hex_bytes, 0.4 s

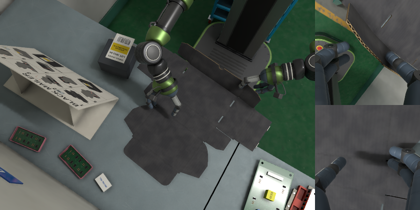R 32 970 314, -4 91 -40, -87 16 46, 71, tips 0 -45 145, 12 44 147, -12 42 147. L 364 964 397, -42 91 -1, -91 -42 -1, 60, tips 0 39 145, 12 -38 147, -12 -38 147. Base. Camera 1812, 1 95 32, 100 -1 0

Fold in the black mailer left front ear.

5A17047476E37347FA6DD8008008008008008008008147F28048037FC80080080086F800800800800800800800800800800800800
